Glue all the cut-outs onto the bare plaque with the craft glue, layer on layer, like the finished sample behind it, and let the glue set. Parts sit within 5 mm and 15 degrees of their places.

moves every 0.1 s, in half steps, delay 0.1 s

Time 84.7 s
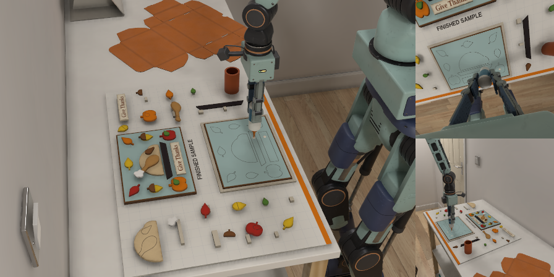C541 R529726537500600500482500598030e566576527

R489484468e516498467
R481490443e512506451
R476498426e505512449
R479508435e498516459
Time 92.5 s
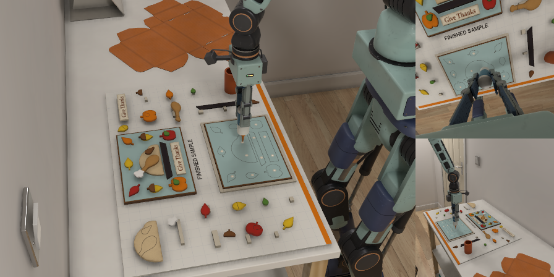C541 R522726532500600500481500598030e564579521

R485486512e501498504
R467486525e492504510
R445492541e475514517
R431498551e464524520
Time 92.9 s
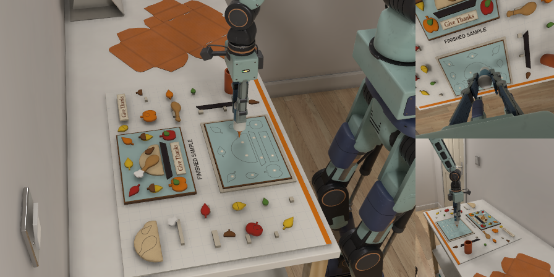C541 R518723535500600500481500598030e564579523

R438506547e462526520
R455512535e469524514
R477514516
R493510504
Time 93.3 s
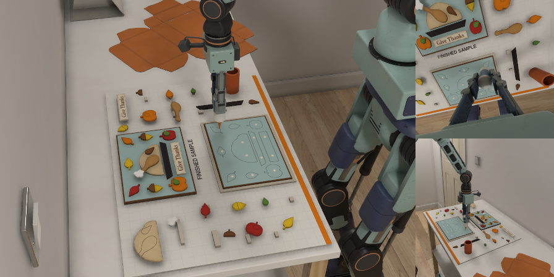C541 R506724545501600500481500598030e556584527

R500500500
R506492500
R524486506
R545486513
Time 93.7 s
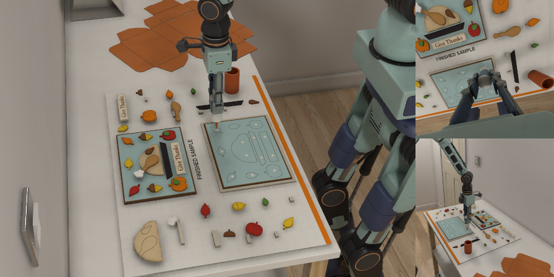C541 R505725545500600500481500598030e555584527

R554496517
R551510513
R531514506
R511512503
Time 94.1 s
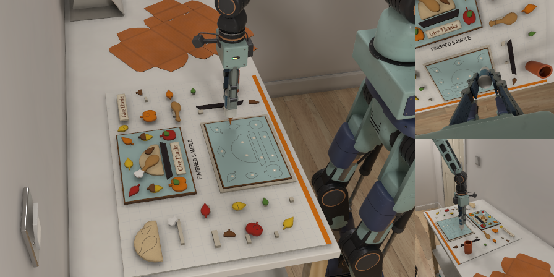C541 R515724548500600500481500598030e560580530

hold
hold
hold
hold
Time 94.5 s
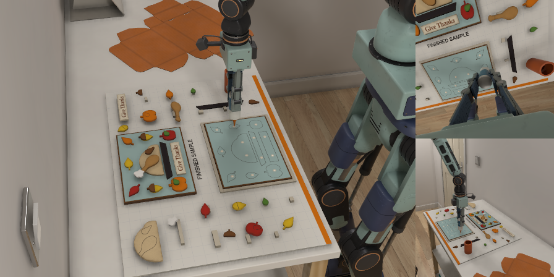C541 R517726549500600500481500598030e559580530

R500490500
R500478500
R500458500
R501442502
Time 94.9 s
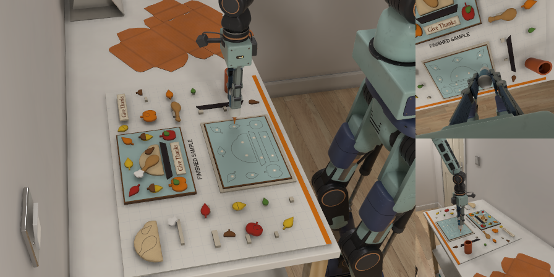C541 R517722549500600500481500598030e561579530

R500436516
R501440537
R499458566
R500478593
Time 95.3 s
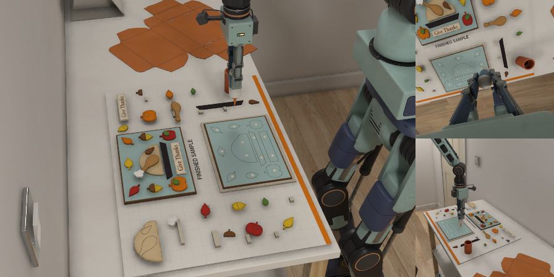C541 R517709554500600500481500598030e570572532

R499492608498500501500e483506544
R499498614
R502502609
R500502601
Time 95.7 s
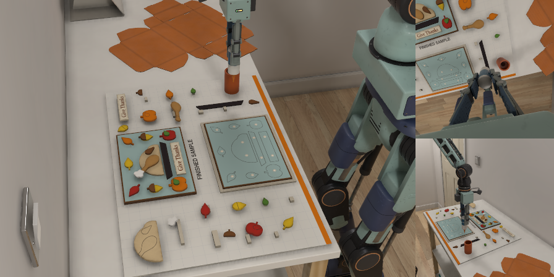C541 R517707578500600499481501598030e567573541

R500500577
R501504549
R500514525
R498526507
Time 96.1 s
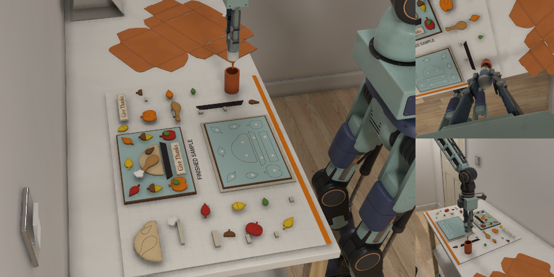C541 R517708593500600499481501598030e563576550

R498534501
R500536500
R502526499
R502514499
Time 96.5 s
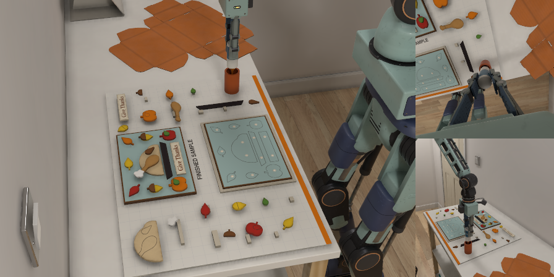C541 R517716593500600500481500598030e559579552

R500506500
hold
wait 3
R500502500
R500506500
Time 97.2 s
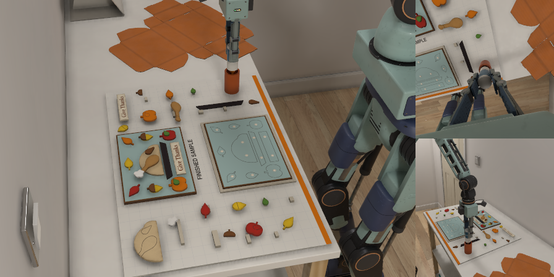C541 R517717593500600500481500598030e558580553

R500510500
R499510502
R499510502
R500510500
